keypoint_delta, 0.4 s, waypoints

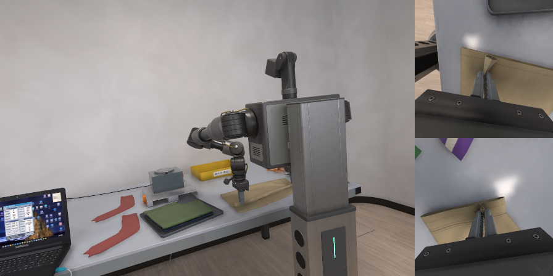R 490 515 1474, 0 100 0, 30 0 -96, 6. L 130 511 1250, 0 100 0, -30 0 95, 5. Base. Camera 545, -1 12 99, 99 11 0

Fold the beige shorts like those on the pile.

R501505498501500495498500504 L502510493502501496499501505 B500500500
